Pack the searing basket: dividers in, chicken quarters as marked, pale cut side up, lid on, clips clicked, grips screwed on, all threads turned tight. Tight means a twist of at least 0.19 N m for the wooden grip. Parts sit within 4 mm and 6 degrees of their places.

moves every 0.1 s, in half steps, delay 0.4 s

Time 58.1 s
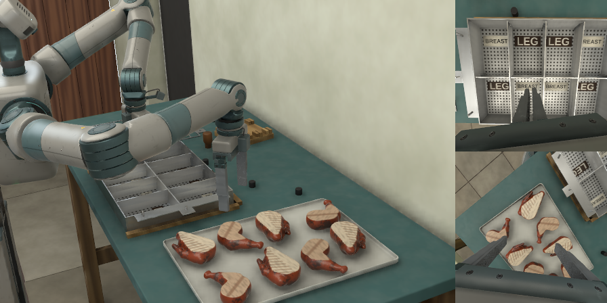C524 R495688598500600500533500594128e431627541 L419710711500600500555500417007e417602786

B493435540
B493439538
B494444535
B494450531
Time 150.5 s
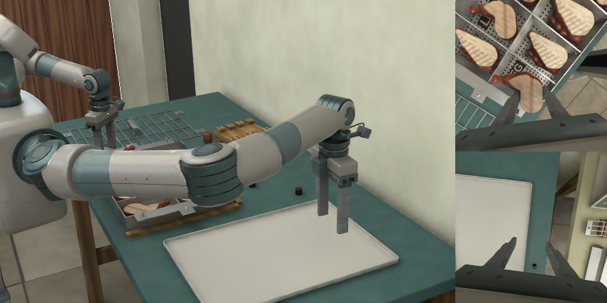C524 R550688561500600500535500406078e485626506 L388716732500600500462500407059e312637769

L501498498
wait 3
L499512497500498500500
L499526497
L498540499
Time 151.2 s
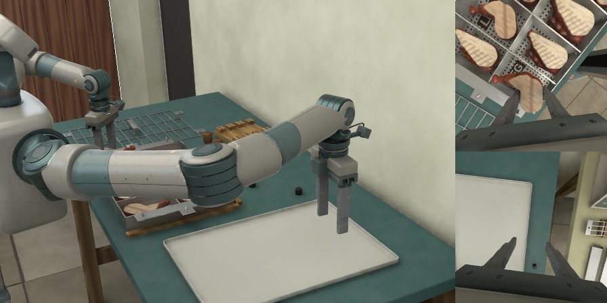C524 R549688561500600500535500406078e485626506 L388716732500600500462500407059e312637769

L498546499
L496550500
L496550499
L496542499
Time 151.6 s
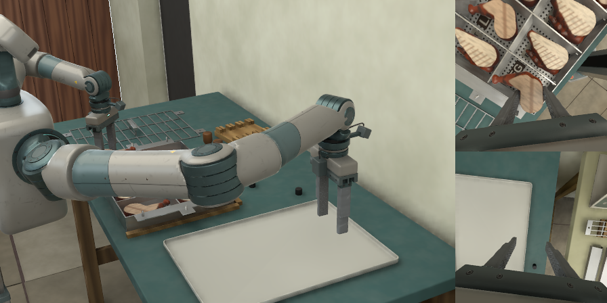C524 R549688561500600500535500406078e485626506 L389718732500600500463500407059e313637769

L498532499
hold
L498506499
hold
